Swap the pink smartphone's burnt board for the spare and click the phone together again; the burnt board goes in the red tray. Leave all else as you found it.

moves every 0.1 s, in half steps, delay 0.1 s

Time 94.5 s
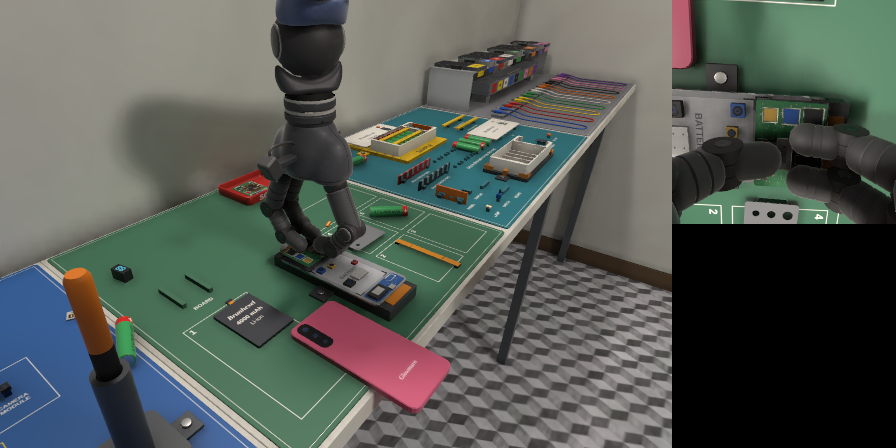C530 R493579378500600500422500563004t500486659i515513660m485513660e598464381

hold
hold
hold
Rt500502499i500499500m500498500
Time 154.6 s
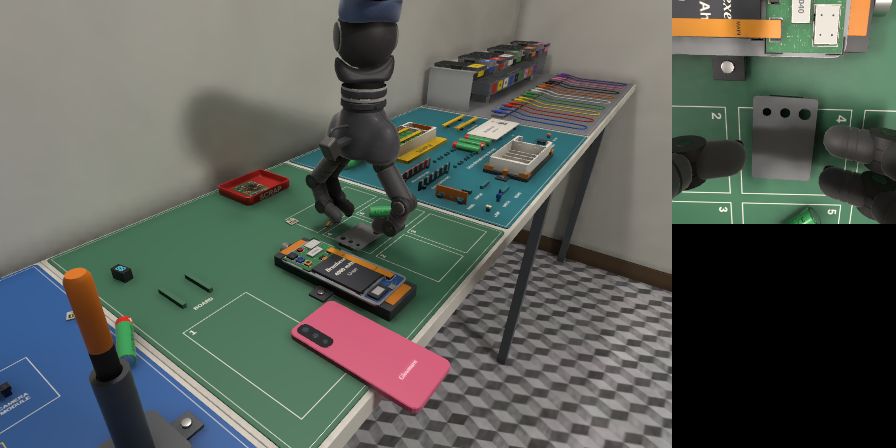C530 R509580396500600500424500565048t500464658i515535660m485535660e614465384

R500524497
R500520497
R500514497
hold
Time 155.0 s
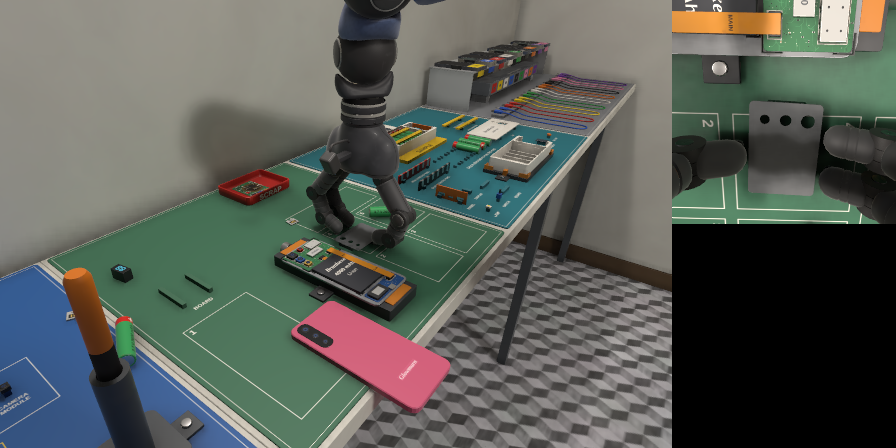C530 R510585396500600500424500566048t500464658i515535660m485535660e614468385

hold
hold
Rt500504500i500495500m500495500
hold
Rt500504500i500495500m500495500
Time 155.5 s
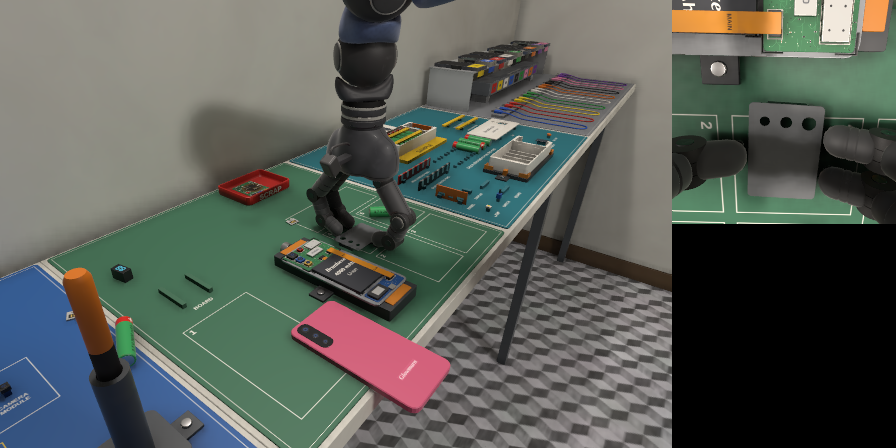C530 R510585396500600500424500565047t500465658i515534660m485534660e613468385

Ri500499500m500499500
Rt500503499i500499499
Rt500504499i500498499m500498499
hold
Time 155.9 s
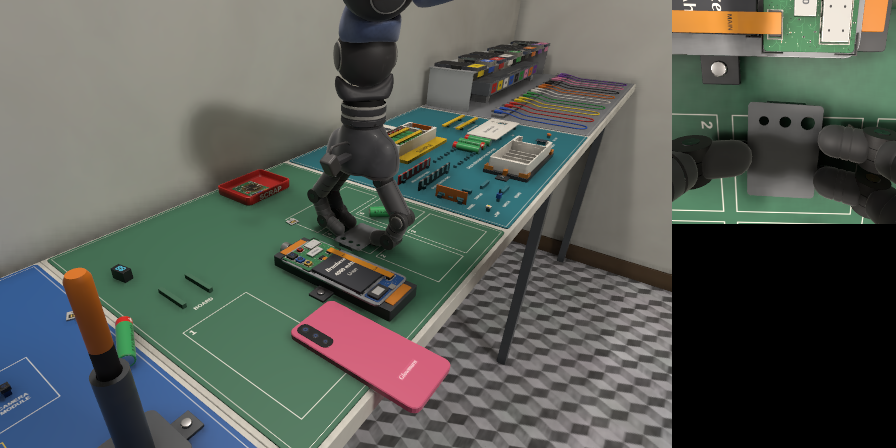C530 R510585396500600500424500565041t500468658i515531660m485531660e614468385

hold
R500496497i500498500
R500488497m500498500e498492496
R500476497t500502500
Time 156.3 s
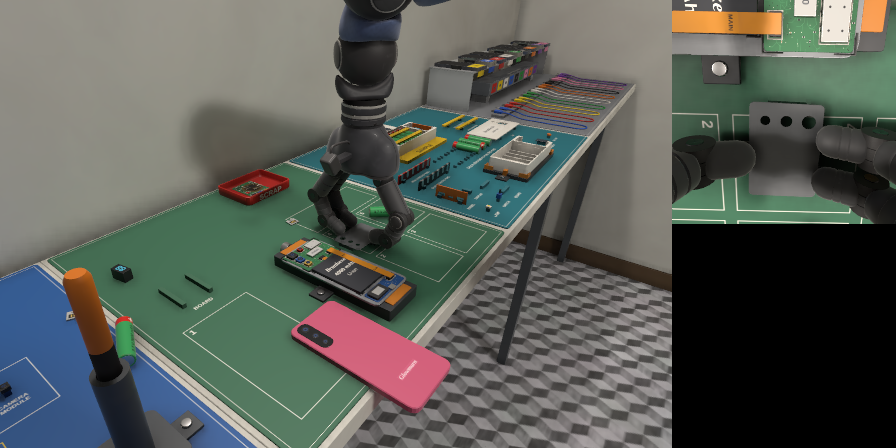C530 R510585396500600500424500565037t500470658i515530659m485530659e614468385

R497464495i500498500
R491460489t500503499m500498499
R483464483t500504499i500497499m500497499
R469476469500498500500
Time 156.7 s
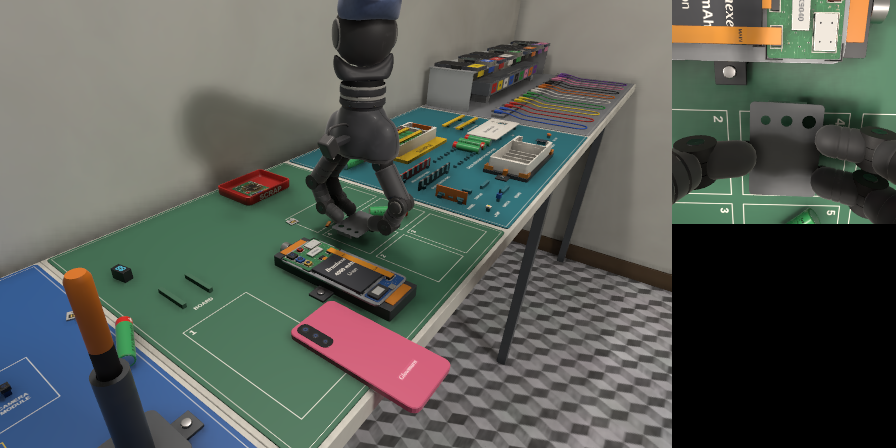C530 R508578395500600500424500565036t500470658i515529660m485529660e614464383

R457486455500496500500t500505498i500496499m500496499e458492491
R446494444500496500500e447494489
R441496440500496500500e441498489
R450498447500496500500
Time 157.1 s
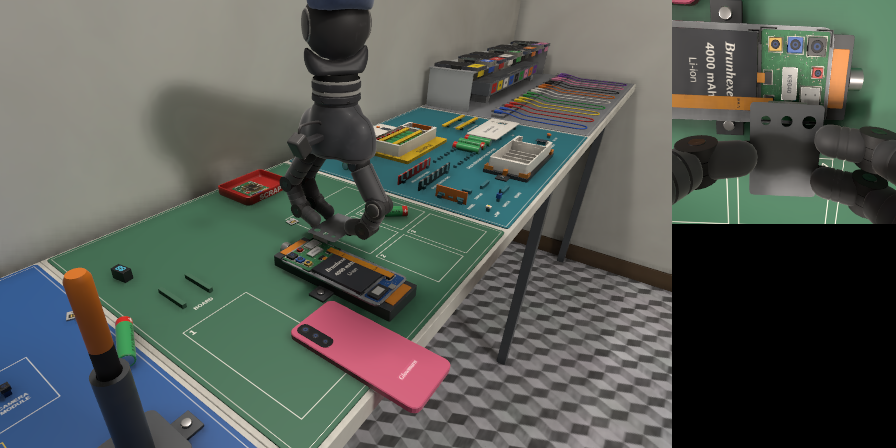C530 R499576386500600500423500564035t500471658i515529660m485529660e606462381

R463498461
R478500473
R489502485
R495502493
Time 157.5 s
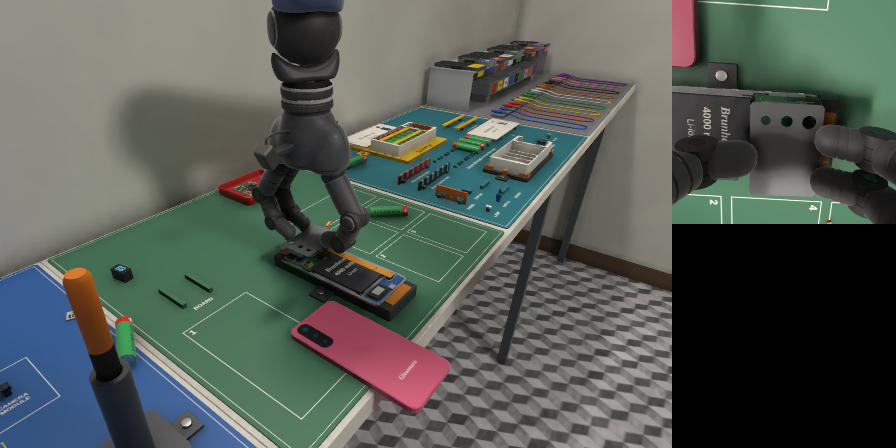C530 R492576378500600500422500563035t500471658i515529660m485529660e598462379

hold
hold
hold
R500504497t500506498i500495499m500495499
R500510497
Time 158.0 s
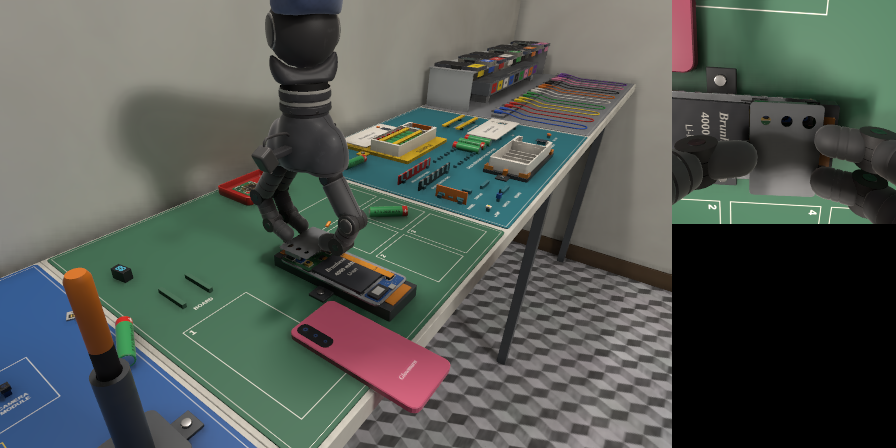C530 R491576378500600500422500562035t500471658i515529660m485529660e597462380

R500512497500502500500i500495498m500495498
R500510497
R500508497
R500506497
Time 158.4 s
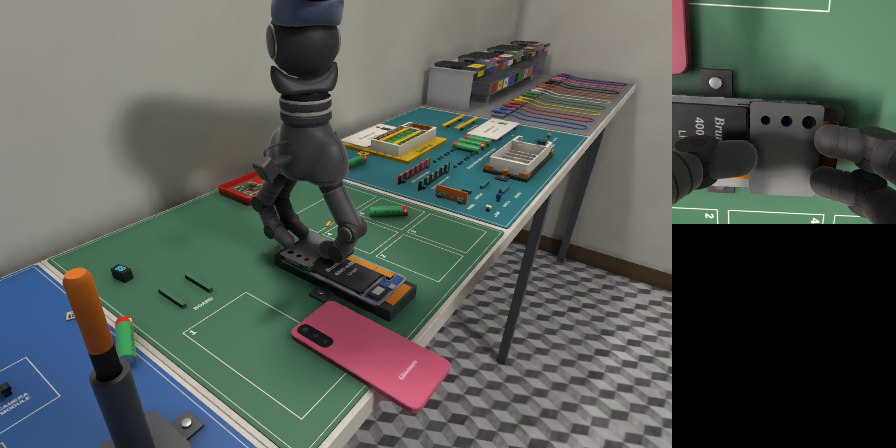C530 R492579378500600500423500563035t500471659i515529660m485529660e597464381

R500504497
R500504497
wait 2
R500506497
R500508497
R500510497
R500514497
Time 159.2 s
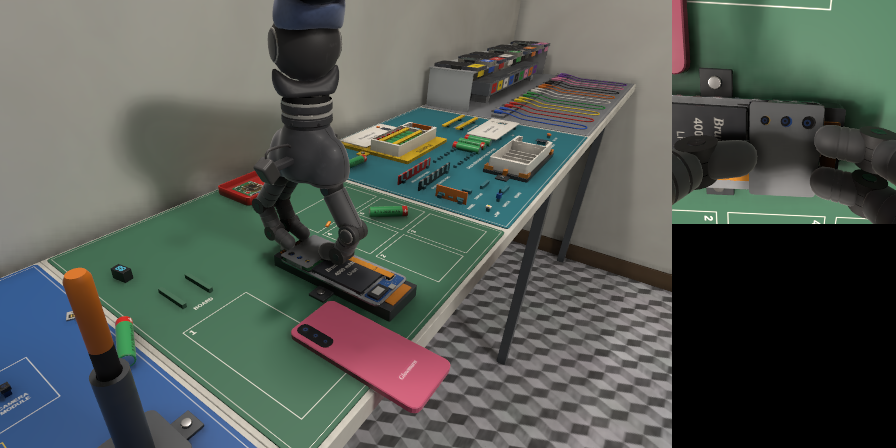C530 R492580378500600500423500563035t500471658i515529659m485529659e597465381

R500518497
R498518496501500498500e492506501
R498520496
hold
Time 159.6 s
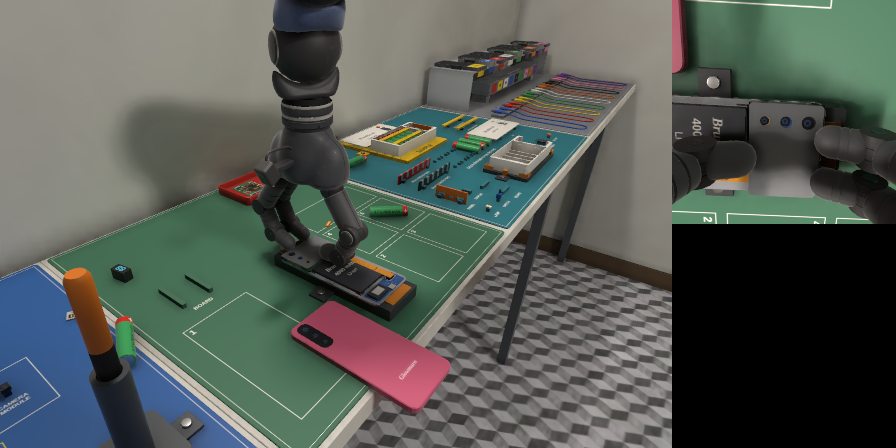C530 R492580378500600500423500563036t500470658i515529659m485529659e597465381

R498520496
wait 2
R498512496
R498506496
R498502496
R500500494
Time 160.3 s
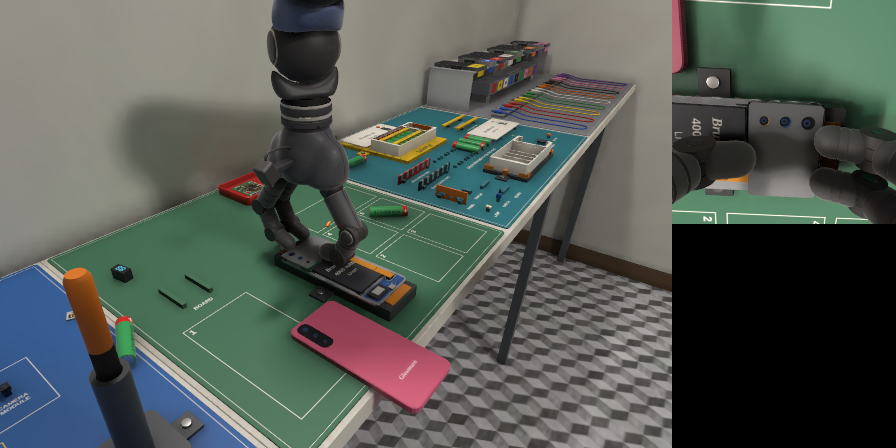C530 R492580378500600500423500563036t500470658i515528659m485528659e596464381

R500498494
R498496496
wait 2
R498500496
R498502496
Rt500503498i500498499m500498499
Rt500498499i500502500m500502500
Rt500494500i500505500m500505500
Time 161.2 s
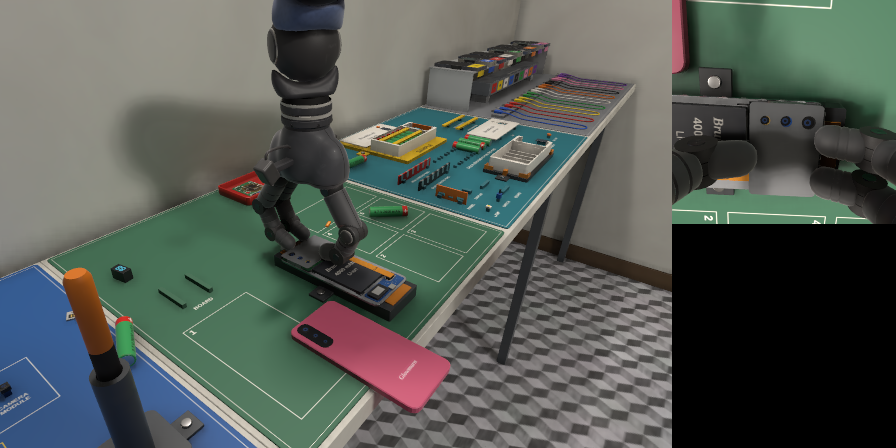C530 R492580378500600500423500563035t500471658i515529659m485529659e597464381

Rt500493501i500506501m500506501
Rt500492501i500507501m500507501
Rt500494501i500503501m500503501
Rt500495501m500501500
